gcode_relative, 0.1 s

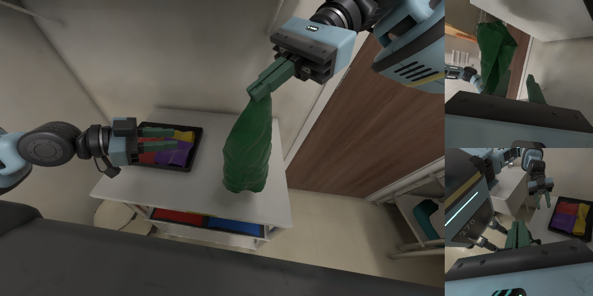R 414 -11 392, -47 71 -53, 83 55 0, 2. L 415 178 250, 48 -82 -31, 87 50 1, 34. Base. Head 8 50. Camera 176 11 520, 64 9 -76, 15 -99 0

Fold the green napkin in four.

T1 G91 G1 X0.0 Y0.0 Z0.0 A0.0 B0.0 C0.0 S0.4
